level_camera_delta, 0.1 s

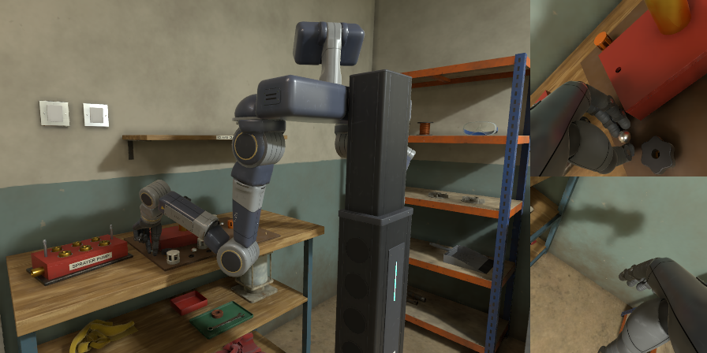R 532 285 1444, 0 100 0, -67 0 74, 96, tips 15 -12 123, 21 106 124, 4 106 125, -13 107 122, -28 104 102. L -370 375 980, 0 100 0, 57 0 -82, 15, tips 15 -29 125, 24 -61 126, 6 -58 126, -10 -40 66, -21 -39 60. Base. Camera 398, 0 13 99, 100 0 0

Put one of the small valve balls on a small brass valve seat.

R500500500500500500500 L500501501500500500485t500493499i500506500m500506499r500500500l500500500 B500500500
